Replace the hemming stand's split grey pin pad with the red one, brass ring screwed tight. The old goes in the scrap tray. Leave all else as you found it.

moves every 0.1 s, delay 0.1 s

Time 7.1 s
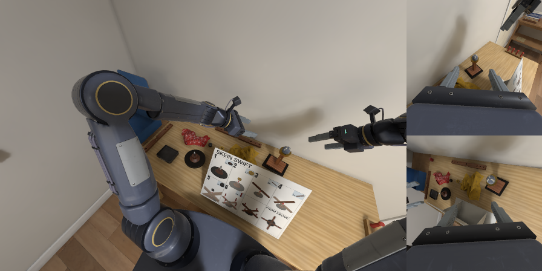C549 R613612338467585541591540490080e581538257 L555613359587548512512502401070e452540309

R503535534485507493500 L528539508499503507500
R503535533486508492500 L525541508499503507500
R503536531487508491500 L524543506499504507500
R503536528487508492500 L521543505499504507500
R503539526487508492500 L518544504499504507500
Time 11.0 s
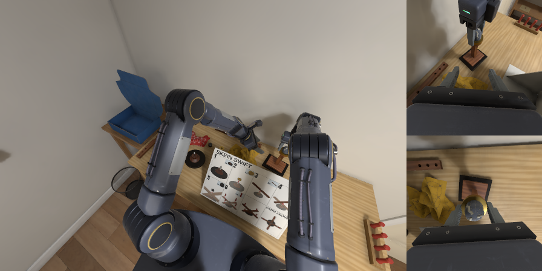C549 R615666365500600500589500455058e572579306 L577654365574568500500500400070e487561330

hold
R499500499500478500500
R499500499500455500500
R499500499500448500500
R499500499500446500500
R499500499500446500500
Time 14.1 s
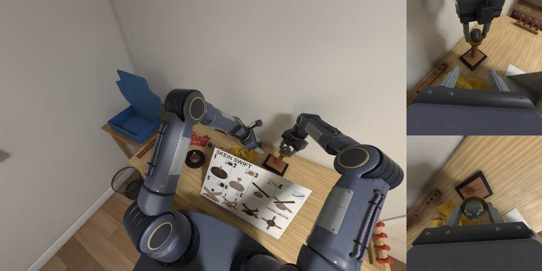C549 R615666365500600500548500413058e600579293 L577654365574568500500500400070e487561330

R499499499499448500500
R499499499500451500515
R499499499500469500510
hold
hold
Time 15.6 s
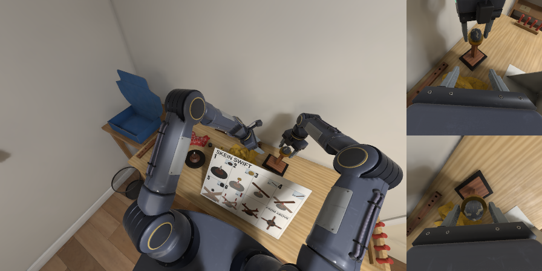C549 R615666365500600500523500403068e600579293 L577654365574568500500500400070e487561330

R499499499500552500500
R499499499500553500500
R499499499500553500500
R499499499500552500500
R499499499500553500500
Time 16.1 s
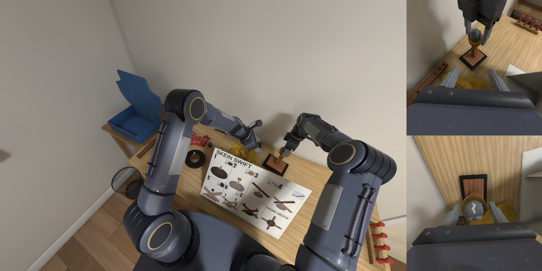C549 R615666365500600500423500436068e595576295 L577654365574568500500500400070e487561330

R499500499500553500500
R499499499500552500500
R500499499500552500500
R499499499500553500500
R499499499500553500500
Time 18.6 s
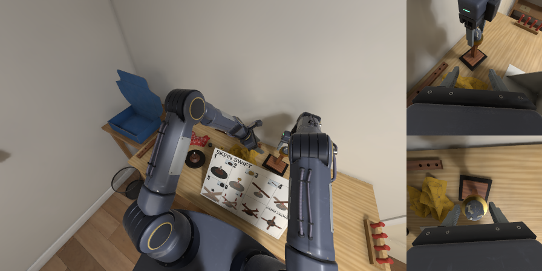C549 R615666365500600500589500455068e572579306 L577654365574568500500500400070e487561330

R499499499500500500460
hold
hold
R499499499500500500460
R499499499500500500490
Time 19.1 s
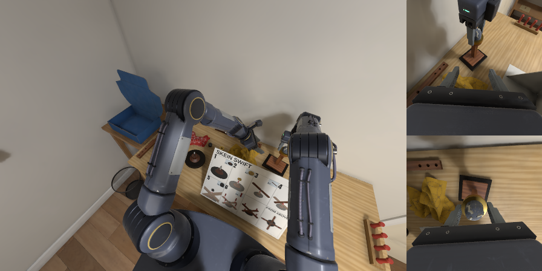C549 R615666365500600500589500455059e572579306 L577654365574568500500500400070e487561330

R499499499500500500490
R499499499500500500490
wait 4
R499499499500477500500
R499500499500455500500
R499500499500448500500
R499500499500447500500
R499500499500447501500
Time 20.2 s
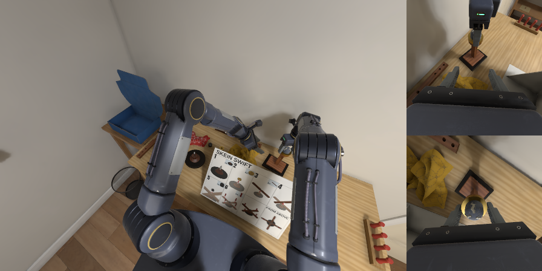C549 R615666365500600500597500526059e575577304 L577654365574568500500500400070e487561330

R499500499500447501500
R499500499500447501500
R499500499500446501500
R499500499500447501500
R499500499500448501500
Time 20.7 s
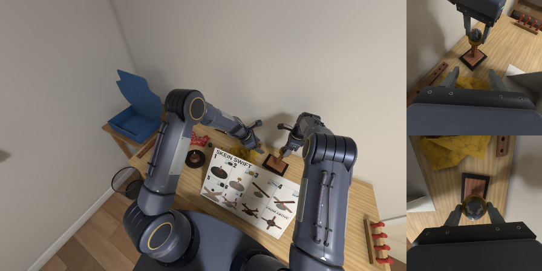C549 R615666365500600500538500592059e580576302 L577654365574568500500500400070e487561330

R499499499500448500500
R499499499500447500500
R499499498499446500500
R499499498499447500500
R499499498499448500500
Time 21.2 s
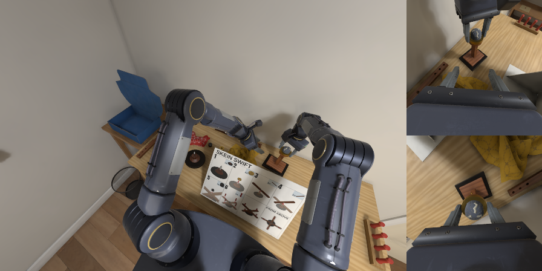C549 R615666365500600500443500582059e585575299 L577654365574568500500500400070e487561330

R499499498499446500500
R499499498500447500500e506503499
R499499498500448500500
R499499498499447500500
R499499498499446500500
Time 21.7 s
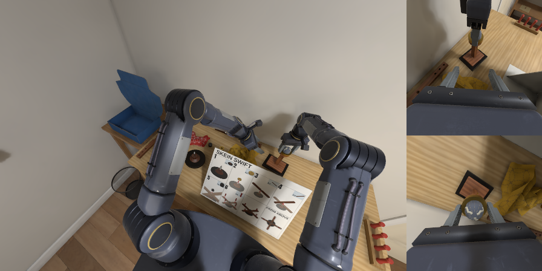C549 R615665365500600500400500495059e590575297 L577654365574568500500500400070e487561330

R499499498500447500500
R499499498500448500500
R499499498500447500500
R499499499500448500500
R499499499500448500500
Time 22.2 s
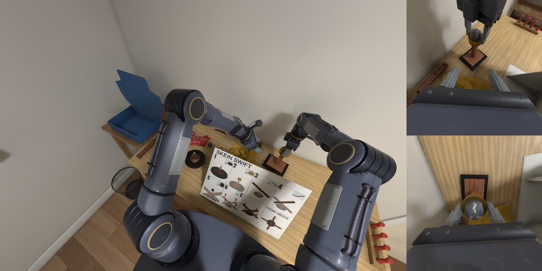C549 R615665365500600500451500413059e595576295 L577654365574568500500500400070e487561330

R499499499500447500500
R499499499500447500500
R499499499500448500500
R499499499500448500500
R499499499500448500500
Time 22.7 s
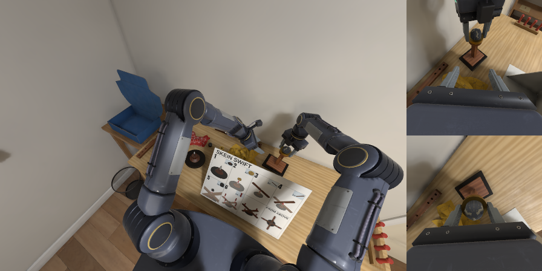C549 R615665365500600500556500417059e601579293 L577654365574568500500500400070e487561330

R499499499500447500500
R499499499500451500515
R499499499500470500509
hold
R499499499499498500500
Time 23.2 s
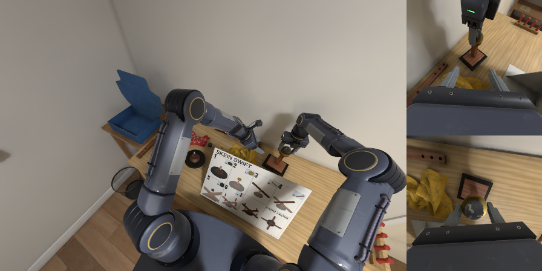C549 R615665365500600500596500471060e603580291 L577654365574568500500500400070e487561330

hold
hold
R499499499500504500500
R499499499500523500500
R499499499501543500500
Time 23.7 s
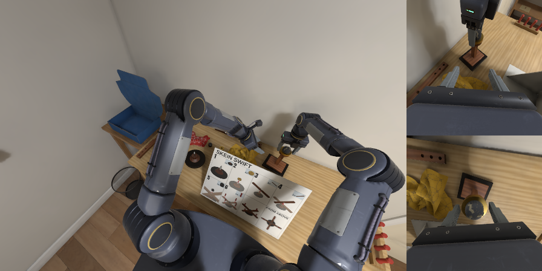C549 R615665365500600499594500465068e603581292 L577654365574568500500500400070e487561330

R500499499501551499500
R499499499500553500500
R499499499500552500500
R499499499500554500500
R499498499500554500500
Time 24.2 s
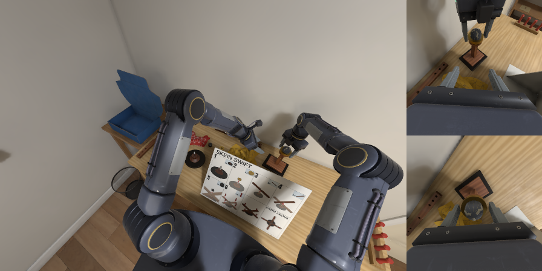C549 R615665365500600500523500403068e600578293 L577654365574568500500500400070e487561330

R499499499500552500500
R499499499500552500500
R499499499500552500500
R499499499500554500500
R500499499499553500500
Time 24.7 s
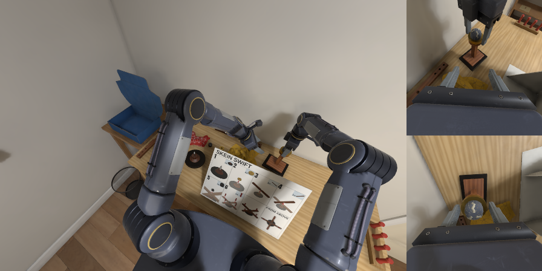C549 R615665365500600500430500429068e595576295 L577654365574568500500500400070e487561330

R499499499499552500500
R499499499500553499500
R499499499500552499500
R500499499500552500500
R499499499500553500500
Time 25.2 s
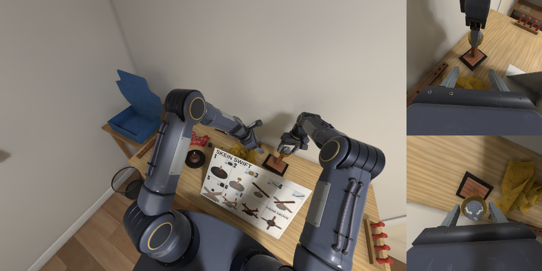C549 R615665365500600500405500530068e589575298 L577654365574568500500500400070e487561330

R499499499500554500500
R499499499500552500500
R500499499500553500500
R500500499500552500500
R499500499500553499500
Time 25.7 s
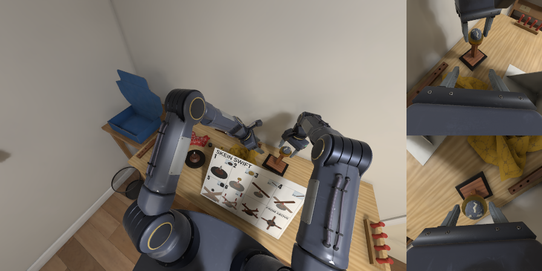C549 R615665365499600500476500597068e584575300 L577654365574568500500500400070e487561330

R499499499500552499500
R499499499501553500500
R500499499501553500500
R499499499500553500500
R499499499500552500500
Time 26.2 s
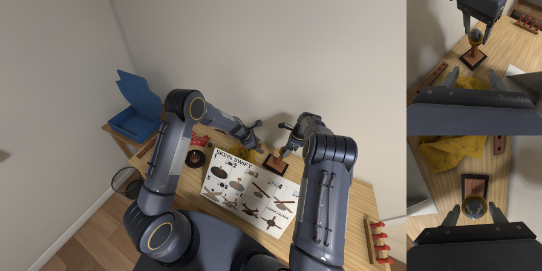C549 R615665365500600500569500573068e579576302 L577654365574568500500500400070e487561330

R500499499500553500500
R499499499500553500500
R499499499500553500500
R499499499500553500500
R499499499500549499500
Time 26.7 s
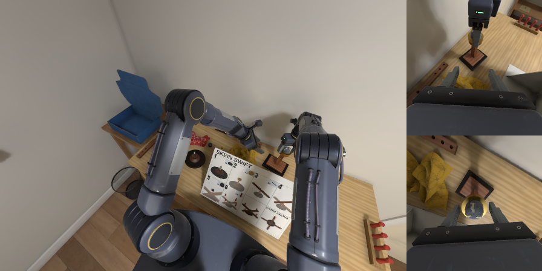C549 R615665365499600500600501490068e575577304 L577654365574568500500500400070e487561330

R500499499500530499500
R500500499500511500500e497506504
hold
R499499499500500500460
R499498499500500500460
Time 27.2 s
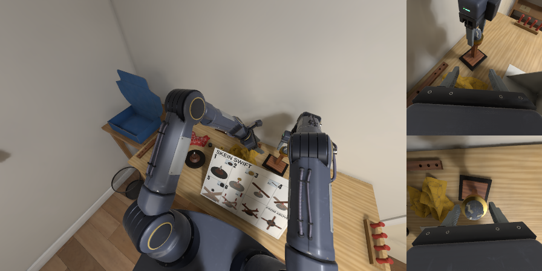C549 R615665365500600500589500455068e571579306 L577654365574568500500500400070e487561330

R499499499500500500460
R500499499500500500460
R499499499500499500490
R499499499500499500490
R499499499500500500490
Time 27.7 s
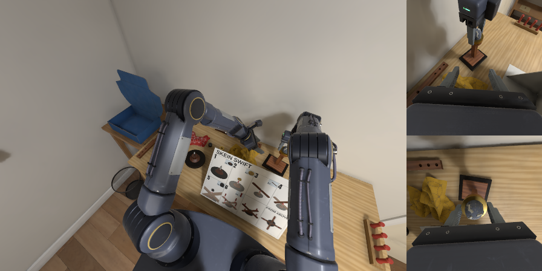C549 R615665365500600500589500455059e571579306 L577654365574568500500500400070e487561330

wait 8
R499500499500478500500
R499500499500455500500
R499500499500447500500
R499500499500448500500
R499500499500448500500
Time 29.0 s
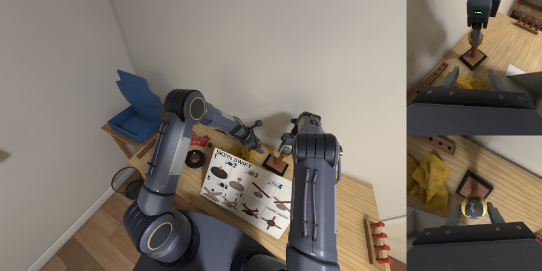C549 R615665365500600499599500517059e575577304 L577654365574568500500500400070e487561330

R499500499500447501500
R499500499500447501500
R499500499500447501500
R498500499500447501500
R498500499500448501500
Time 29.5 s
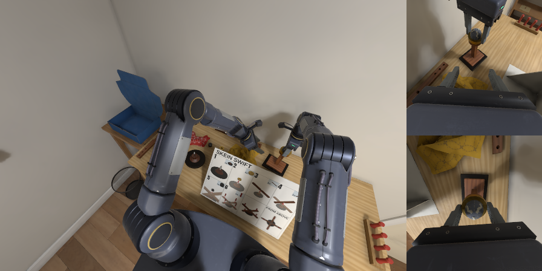C549 R615665365500600500539500592059e581575301 L577654365574568500500500400070e487561330

R498500499500447500500
R498500499500446500500
R498500498499447501500
R498500498499447501500
R498500498500447500500
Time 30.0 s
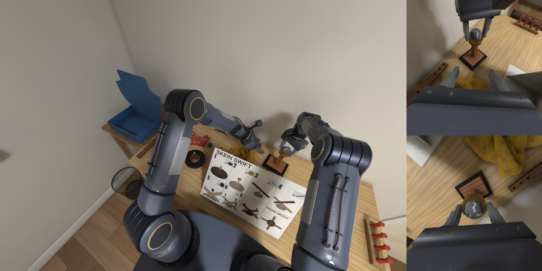C549 R615665365500600500442500582059e586575299 L577654365574568500500500400070e487561330

R498500498500447500500
R498500498499448500500
R499500498499447500500
R499500498499448500500
R499500498499447500500
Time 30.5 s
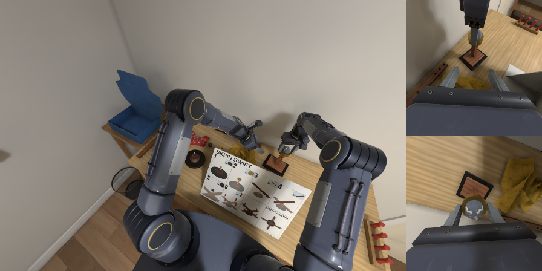C549 R615665365500600500400500505059e591575297 L577654365574568500500500400070e487561330

R499500498500448500500
R499500498500447501500
R499501498500448500500
R499501498500447500500
R499501498499447500500
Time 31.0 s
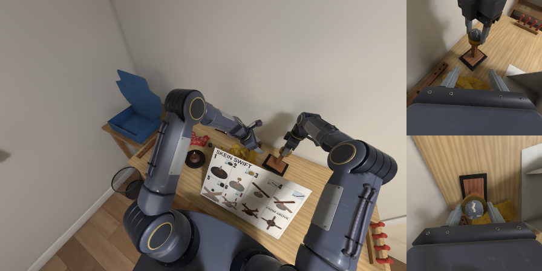C549 R615665365500600500451500413059e597577294 L577654365574568500500500400070e487561330

R499501498499447500500
R500501498500447500500
R500500499500447500500
R500501499499448500500
R499501499500447500500
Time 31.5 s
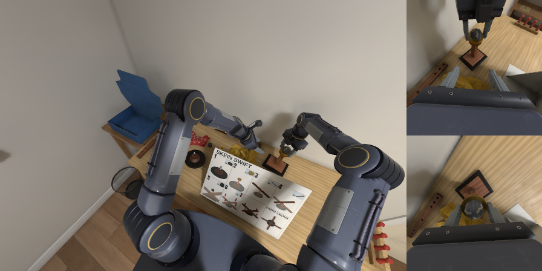C549 R615665365500600500538500408059e601578293 L577654365574568500500500400070e487561330

R499500499500446500500
R500499499500451500500
R500494499500469500500
R499487499
R499479499500499500500 L499499499
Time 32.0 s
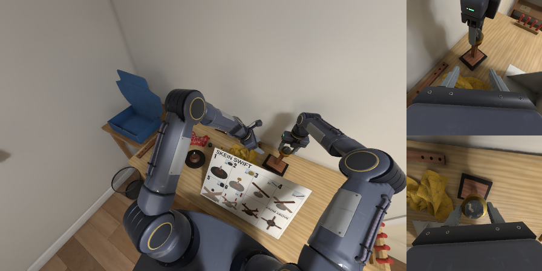C549 R615664365500600500595500470059e604581291 L577654365574568500500500400070e487561330

R499475499
R499479499
R499484499
R499492499
hold
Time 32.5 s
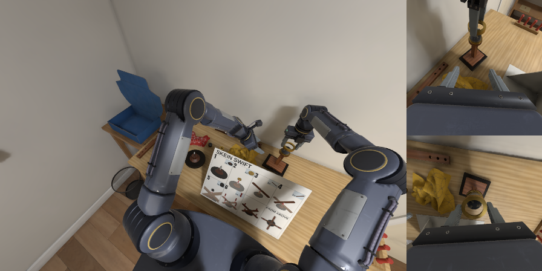C549 R615654365500600500596500471059e603576289 L577654365574568500500500400070e487561330

hold
R505498494500503500500 L505499499
R512497488500506500500 L513498499
R520497481500510500500 L524498498
R525497475500514500500 L533497498
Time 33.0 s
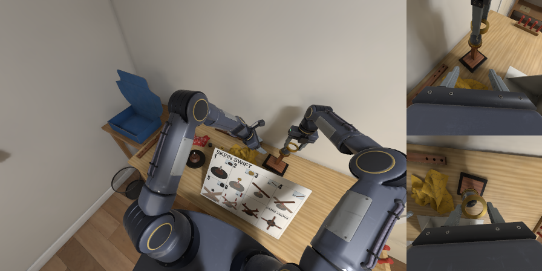C549 R619653362500600500594500465059e604575287 L581653365574568500500500400070e489562330

R528496472500515500500 L538496498
R529496472500515500500 L538496498
R527497474500515500500 L534497499
R523497476500513500500 L529497500
R516497483500509500500 L519497499
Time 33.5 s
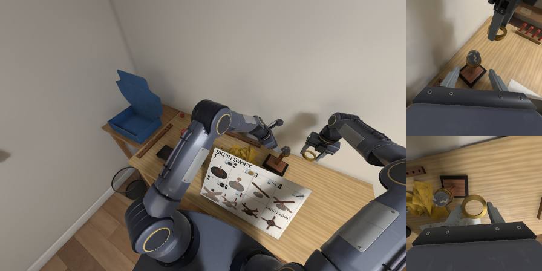C549 R634652348500600500580500440059e610570277 L601652365573568499500499400070e505568325

R508498490500505500500 L510498499
R502498496
hold
hold
L499499499
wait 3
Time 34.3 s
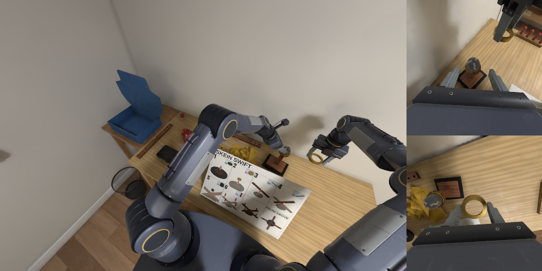C549 R638651344500600500576500435059e612569274 L606652365574568500500500400070e510570324

R498499500
hold
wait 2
L506506501
L515514502
L519519500
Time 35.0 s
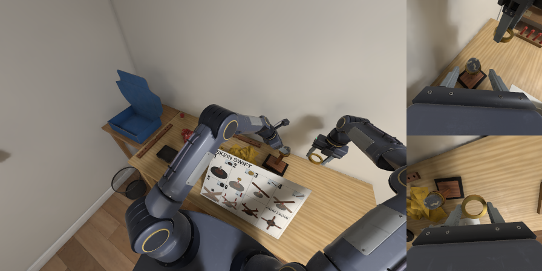C549 R638651344500600500576500435059e612569274 L607653365574568500500500400070e511572324

R499498499500501500500 L520519499
L516515499
L510509500
hold
L500500499
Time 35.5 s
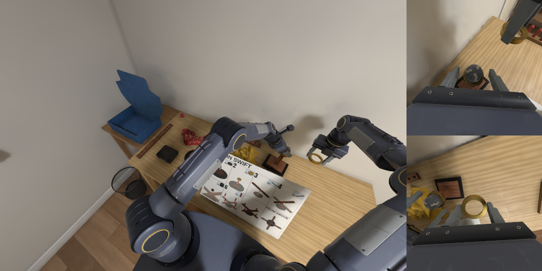C549 R638651344500600500575500434059e611569274 L617662365573568500500499400070e519584324

L499499499500500499460
L499499499500500499460
L498499500500500500460
L498499499500500500460
L498499499500500500460
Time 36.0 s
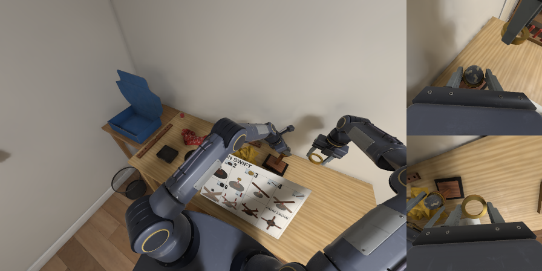C549 R638651344500600500575500434059e612569274 L617662365574567500500499400046e519584324

L498499499500500500490
L499499499500500500490
L499499499500500500490
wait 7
L498499500
hold
hold
L498499500
hold
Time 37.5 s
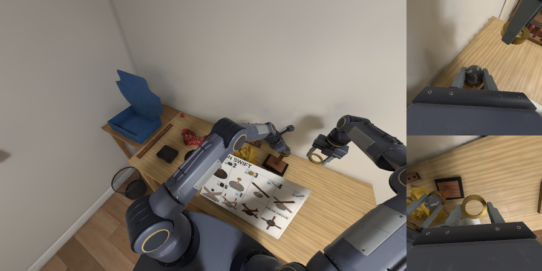C549 R638651344500600500575500434059e611569274 L617662366574568499500499400038e519584324

L498497500
L498489500
L497479500501498500500
L493466501501495500500
L488458500500493500500
L477455501500492500500
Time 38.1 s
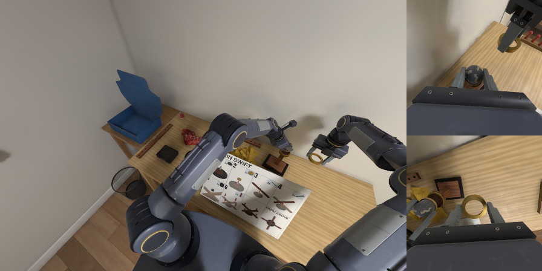C549 R638651344500600500575500434059e611569274 L615652366574567504505500400038e517577321

L468457501500492500500
L461462502500491500500
L458468502500491500500
L453472502500491500500
L451478502499492501500
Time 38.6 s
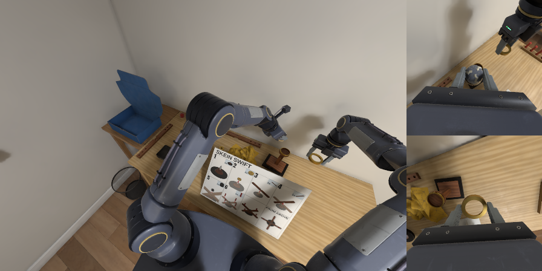C549 R638651344500600500575500434059e612569274 L596631367573567516521500402038e503555314

L448483502499491501500
L447488502500491500500
L447493502500492500500
L445496503500491500500
L446498503500491501500
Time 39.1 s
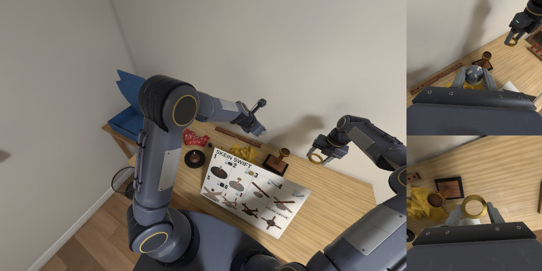C549 R638651344500600500575500434059e612569274 L568624369569567528537500407038e483541307

L446499502500491501500
L445499502500491500500
L445500502500492500500
L445500502500492500500
L446500502500491500500
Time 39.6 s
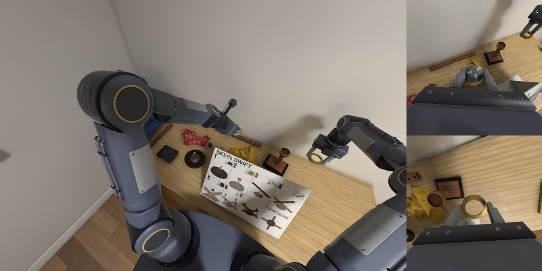C549 R638651344500600500575500434059e612569274 L535624370563567540554500416038e458535300

L446500502500491501500
L446500502500491501500
L445500502500491500500
L446500502499491500500
L445500502500491500500
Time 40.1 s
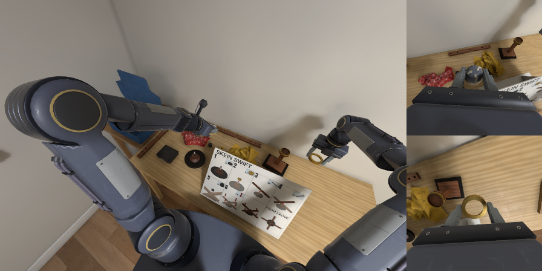C549 R638651344500600500575500434059e612569274 L509624371555567549566500425038e446534292

L447500502500491500500
L446502502500491501500
L445503502500491501500
L447506501500492500500
L447511501500491500500
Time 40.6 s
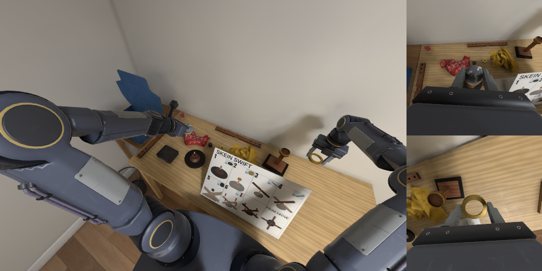C549 R638651344500600500575500434059e612569274 L479625373546567558578500437038e436534282

L448516502500491500500
L450521502500491500500
L455527501500491500500
L461533501500491501500
L466540501500491501500e517510550
